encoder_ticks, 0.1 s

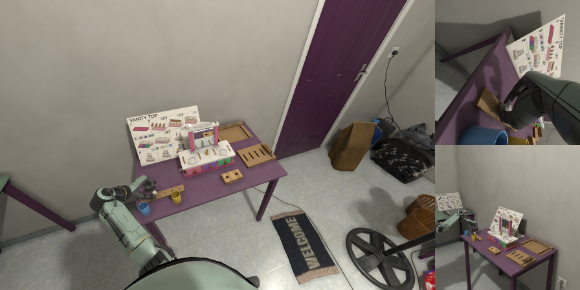R joints -27 24 80 -49 -92 24, 652 93 31, -15 -56 -82, 96 -29 3, 5, tips 20 39 148, 21 74 150, 8 52 86, -13 48 76. Torso joints 580. Base. Head -23 43. Camera 106 -33 805, 67 -29 -69, -40 -92 0
1746,2321,2962,1486,1006,2326,5,20,39,148,21,74,150,8,52,86,-13,48,76,580,0,0,2048,1781,2543

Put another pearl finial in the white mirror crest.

1752,2321,2985,1487,996,2305,0,20,47,146,22,67,148,8,52,82,-13,48,73,580,0,0,2048,1781,2544
